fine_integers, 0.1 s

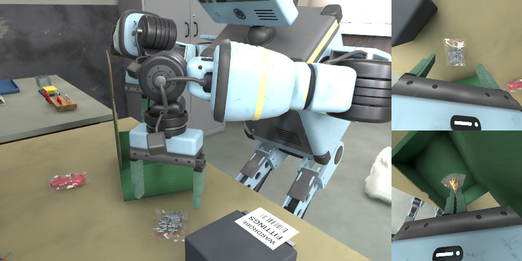R 535 -38 892, 16 -5 -99, 66 -73 14, 3. L 642 178 845, 3 1 -100, 52 -86 1, 97. Base. Camera 905 540 1143, -63 -69 -37, -74 67 0
53540,-3847,89207,28258,10978,1935,297,64243,17786,84459,30232,8405,487,9700,0,0,0

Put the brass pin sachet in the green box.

53613,-3915,87807,28256,10978,1939,115,64169,17854,82758,30235,8406,490,9700,-4,-1,0
